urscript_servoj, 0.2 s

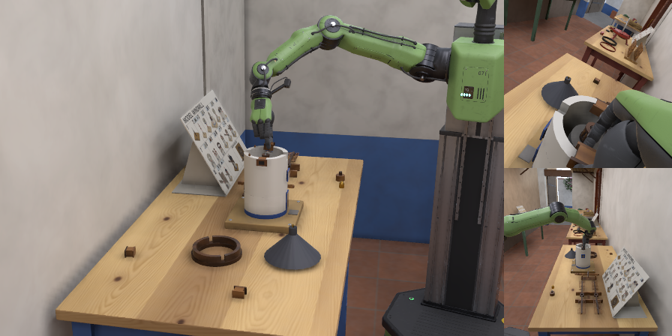R joints -44 120 62 47 113, 525 -528 1025, -2 15 -99, 96 29 2, 10, tips 17 30 124, 16 65 125, 7 45 63, -10 43 56. Torso joints 680. Base. Camera 2293 318 1643, -84 -43 -34, -45 89 0
servoj([-0.7729, 2.0905, 1.0882, 0.8256, 1.9719])
rq_move(228)
set_thumb([0.017, 0.030, 0.124])
set_index([0.016, 0.065, 0.125])
set_middle([0.007, 0.045, 0.063])
set_ring([-0.010, 0.043, 0.056])
set_torso([0.680])
set_base([0.000, 0.000, 0.0000])

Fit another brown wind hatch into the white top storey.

servoj([-0.7753, 2.0897, 1.0884, 0.8235, 1.9708])
rq_move(255)
set_thumb([0.017, 0.039, 0.121])
set_index([0.017, 0.056, 0.123])
set_base([0.000, 0.000, -0.0003])
